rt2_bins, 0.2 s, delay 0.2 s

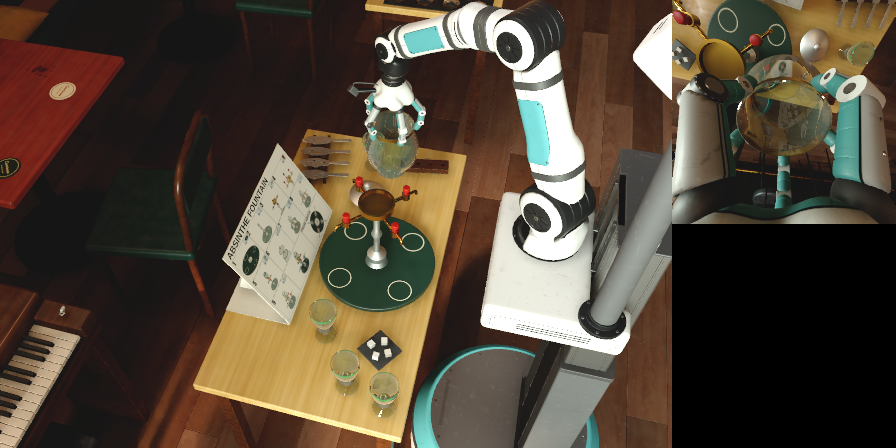R 467 -292 423, 0 -1 -100, -64 -77 1, 104, tips 0 -60 147, 57 -18 147, 35 48 147, -35 48 147, -58 -18 147. Base. Camera 204 952 1609, 21 -59 -78, -96 -27 -5

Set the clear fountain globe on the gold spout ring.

0 129 168 139 126 128 125 112 128 128 128 128 128 128 128 128 128 128 128 128 128 128 128 128 128 128
